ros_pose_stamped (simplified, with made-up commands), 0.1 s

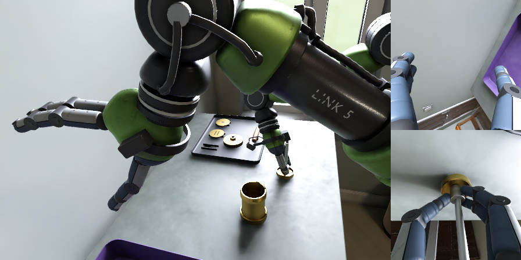R 459 -169 33, -32 -12 -94, 24 -97 4, 13, tips 0 -15 144, 12 16 146, -12 15 146. L 682 343 410, 87 18 -46, -45 -9 -89, 126, tips 0 75 145, 12 -74 147, -12 -74 147. Base. Camera 429 525 598, 37 -78 -51, -93 -36 -12
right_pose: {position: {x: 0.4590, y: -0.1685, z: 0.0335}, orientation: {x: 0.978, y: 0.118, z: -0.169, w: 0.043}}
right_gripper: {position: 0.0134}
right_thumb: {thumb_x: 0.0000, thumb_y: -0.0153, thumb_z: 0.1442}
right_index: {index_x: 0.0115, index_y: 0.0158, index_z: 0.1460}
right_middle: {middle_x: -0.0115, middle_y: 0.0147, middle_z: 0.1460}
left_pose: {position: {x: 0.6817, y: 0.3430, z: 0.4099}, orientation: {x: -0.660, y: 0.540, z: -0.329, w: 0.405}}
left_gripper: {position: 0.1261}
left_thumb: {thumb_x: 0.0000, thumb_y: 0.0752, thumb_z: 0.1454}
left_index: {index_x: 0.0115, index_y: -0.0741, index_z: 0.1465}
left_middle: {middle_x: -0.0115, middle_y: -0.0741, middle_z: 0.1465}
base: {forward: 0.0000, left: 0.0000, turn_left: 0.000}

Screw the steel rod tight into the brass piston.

right_pose: {position: {x: 0.4591, y: -0.1702, z: 0.0282}, orientation: {x: 0.970, y: -0.175, z: -0.171, w: -0.010}}
right_gripper: {position: 0.0000}
right_thumb: {thumb_x: 0.0000, thumb_y: 0.0031, thumb_z: 0.1361}
right_index: {index_x: 0.0115, index_y: -0.0017, index_z: 0.1394}
right_middle: {middle_x: -0.0115, middle_y: -0.0005, middle_z: 0.1398}
left_pose: {position: {x: 0.6824, y: 0.3426, z: 0.4100}, orientation: {x: -0.660, y: 0.541, z: -0.329, w: 0.405}}
base: {forward: 0.0002, left: 0.0001, turn_left: 0.000}
